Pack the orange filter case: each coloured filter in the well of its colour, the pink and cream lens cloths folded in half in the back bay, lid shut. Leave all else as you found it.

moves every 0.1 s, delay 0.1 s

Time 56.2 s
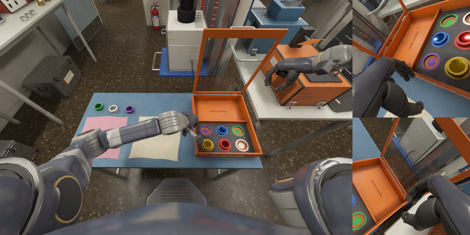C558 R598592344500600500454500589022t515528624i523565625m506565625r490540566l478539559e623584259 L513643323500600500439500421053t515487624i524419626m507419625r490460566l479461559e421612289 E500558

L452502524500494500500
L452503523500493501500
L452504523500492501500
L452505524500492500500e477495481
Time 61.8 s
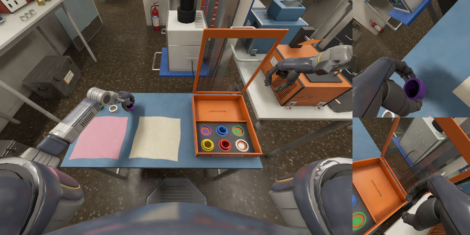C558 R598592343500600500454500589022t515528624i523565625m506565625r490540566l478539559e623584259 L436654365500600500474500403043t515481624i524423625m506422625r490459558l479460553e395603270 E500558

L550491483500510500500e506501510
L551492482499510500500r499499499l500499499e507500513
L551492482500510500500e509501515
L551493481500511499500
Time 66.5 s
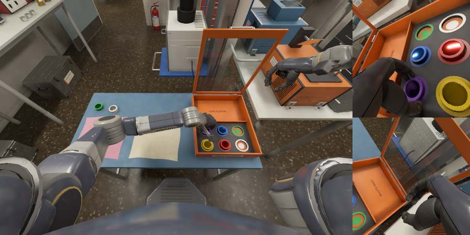C558 R597593343500600500454500589022t515528624i523565625m506565625r490540566l478539559e623584259 L542659328500600500416500446053t515486624i524418625m506418626r490457556l478458551e442606302 E500558

L499485499
L496473500t500501500m501500500r500502504l500501503
L489465502r500501503
L478466505500497501500r500502507l501502506e484488506
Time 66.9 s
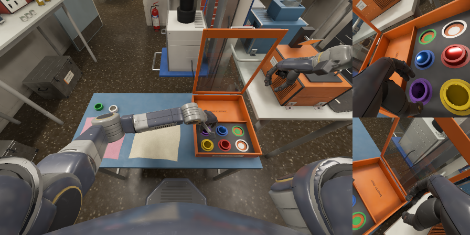C558 R597593343500600500454500589022t515528624i523565625m506565625r490540566l478539559e623584259 L540649328501600500416500446053t515487624i524419625m506418626r490458558l478459553e440603304 E500558

L463479510500493501500r500501504l500501504e472495498
L451492513500490500500r500500504l500500503e463503488
L446497514500490500500r500500502l500500502e460505482
L446498514500492500500r500500502e462503480
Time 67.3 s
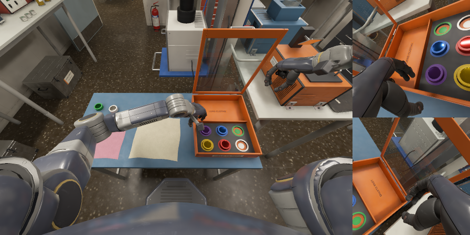C558 R597593343500600500454500589022t515528624i523565625m506565625r490540566l478539559e623585259 L524643333500600500422500437054t515487624i524419625m506418626r490459563l478460557e429603302 E500558

L447499514500493500500e464501478
L447501514500492501500r500501501l501500501e467501477
L448502514500489501500r500501501e471502476
L449503514500487500500r500501501l501500501e475503475
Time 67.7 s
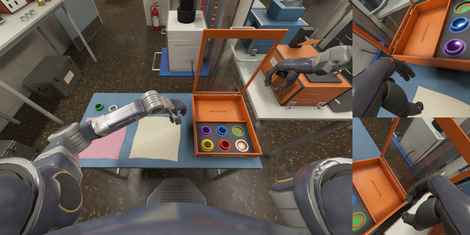C558 R598593343500600500454500589022t515528624i523565625m506565625r490540566l478539559e623585259 L498643341500600500433500426054t515487624i524419625m506418626r490460565l479461559e410605289 E500558

Rl501500500 L448504514500488500500e477501474
L447504514500490500500e478499475
L447504514500491501500
L447505514500490501500
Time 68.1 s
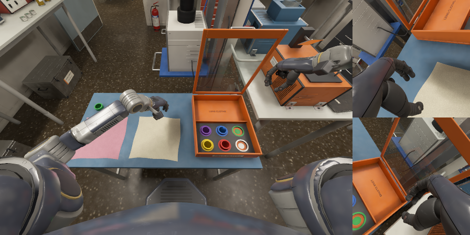C558 R598592343500600500454500589022t515528624i523565625m506565625r490540566l479539559e623585259 L476645347500600500446500416054t515487624i524419625m506418626r490460566l479461559e400605277 E500558

L447505514500490500500
L447504515500490500500e486495482
L447504515500490500500e488493486
L447504514500490500500e490494487
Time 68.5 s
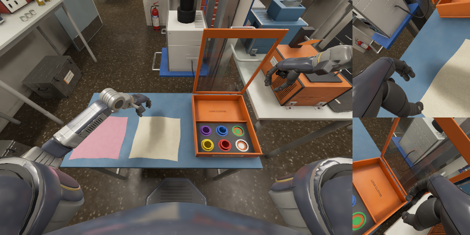C558 R598592344500600500454500589022t515528624i523565625m506565625r490540566l479539559e623584259 L453648354500600500459500409054t515487624i524419625m506418626r490460566l479461559e394603268 E500558

L447504514500490500500
L447504514500490501500
L448505514500490501500
L448504514500491500500e494493498
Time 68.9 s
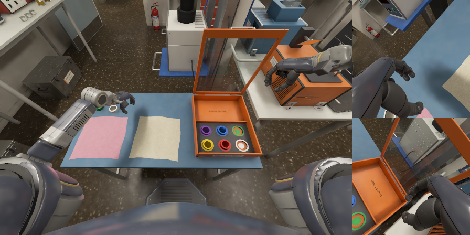C558 R598592344500600500454500589022t515528624i523565625m506565625r490540566l479539559e623585259 L429650361500600500474500403054t515487624i524419625m506418626r490460566l479461559e391602264 E500558

L448504514501491500500e494492500
L450503513501491500500e496494502
L459503511500492500500e498495504
L471502507500494501500
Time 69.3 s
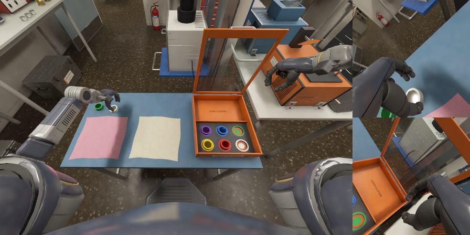C558 R598592343500600500454500589022t515528624i523565625m506565625r490540566l479539559e624584259 L408652367501600500487500401054t515487624i524419625m506418626r490460566l479461559e389599265 E500558

L487501503
hold
hold
L500499499
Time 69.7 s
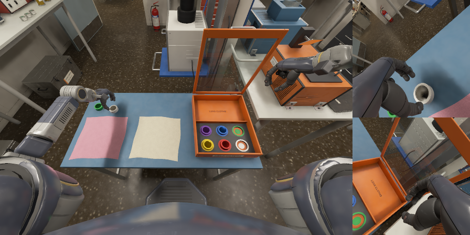C558 R598592343500600500454500589022t515528624i523565625m506565625r490540566l479539559e623584259 L405652368500600500489500401054t515487624i524419625m506418626r490460566l479461559e389598265 E500558

hold
L500502499t500504500i500495500m500496500
L500507499
L500513500
L501518500
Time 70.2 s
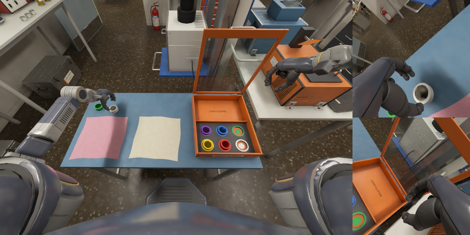C558 R598592343500600500454500589022t515528624i523565625m506565625r490540566l479539559e623584259 L405653368500600500489500401060t515490624i524416625m506415626r490460566l479461559e390599265 E500558

L501520500
L500517500
L499512500
hold
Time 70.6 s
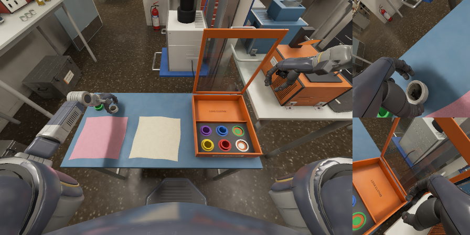C558 R598592343500600500454500589022t515528624i523565625m506565625r490540566l479539559e623584259 L405662368500600500489500401062t515491624i524414625m506414626r490460566l479461559e393603266 E500558

L500501499
hold
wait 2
Lt500497500i500503500m500503500
Lt500489500i500511500m500511500
